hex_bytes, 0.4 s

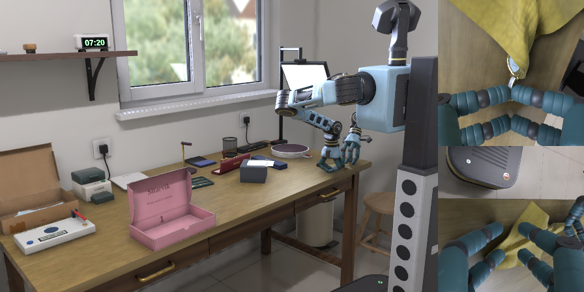R 619 561 1851, -33 82 -47, -60 -57 -57, 16, tips 19 -16 131, 19 16 131, -19 16 131, -19 -15 131. L 499 587 1739, 1 100 2, 81 0 -59, 0, tips 19 7 108, 19 -7 107, -19 -6 108, -19 6 108. Base. Camera 584, -1 25 97, 100 3 0

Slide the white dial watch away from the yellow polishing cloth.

7FF804801800800800DBA8008008008008008008008008008007F28017E07FB7FE800800800FFF8007EF7F380080E7FF80080E7F48007F27F5800800800
